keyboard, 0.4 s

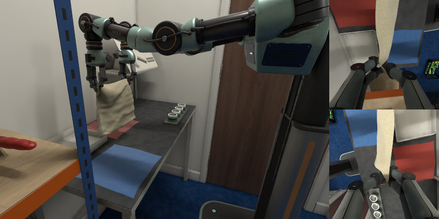R -176 173 864, 3 98 -19, -88 11 46, 0, tips 0 -5 144, 12 1 146, -12 0 147. L -264 172 708, 1 100 -5, 88 -3 -48, 0, tips 0 1 145, 12 -5 147, -12 -1 145. Base. Camera 1216, 1 34 94, 100 -3 0

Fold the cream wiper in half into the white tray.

R> r1 L> r1
